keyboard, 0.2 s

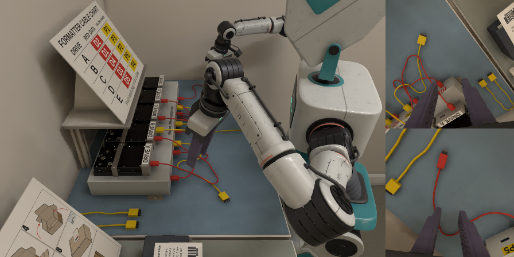R 84 647 1261, -19 96 19, -72 -1 -69, 32. L 4 511 570, -22 97 14, -53 1 -85, 44. Base. Camera 722, -1 60 80, 100 1 0

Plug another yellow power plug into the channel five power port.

R> d38 r4 w28 e14
